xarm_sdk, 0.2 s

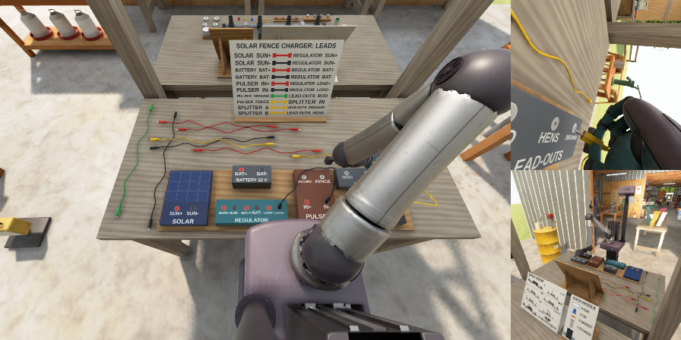R 375 -313 953, -39 -69 -62, 87 -49 0, 0, tips 18 36 106, 19 57 108, 7 45 63, -10 43 56, -22 42 51. Base. Head 0 62. Camera 7 152 1642, 47 0 -88, 0 -100 0
arm.set_servo_cartesian([374.6, -313.3, 952.8, -179.8, 52.0, 60.6])
arm.set_gripper_position(0)
arm.move_thumb(18.4, 36.2, 105.6)
arm.move_index(18.9, 57.2, 107.9)
arm.move_middle(6.5, 44.9, 62.5)
arm.move_ring(-10.2, 42.5, 55.9)
arm.move_little(-22.0, 41.7, 50.7)
base.move(0.0, 0.0, 0.0)
head.move(0.0, 61.9)

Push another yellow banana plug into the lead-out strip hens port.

arm.set_servo_cartesian([374.2, -313.0, 952.2, -179.6, 52.1, 60.8])
arm.set_gripper_position(1)
arm.move_thumb(20.9, 57.2, 91.0)
arm.move_index(23.7, 34.2, 88.9)
arm.move_middle(6.6, 44.9, 62.4)
arm.move_ring(-10.6, 42.1, 56.4)
arm.move_little(-21.6, 41.7, 50.7)
base.move(0.0, 0.1, 0.0)
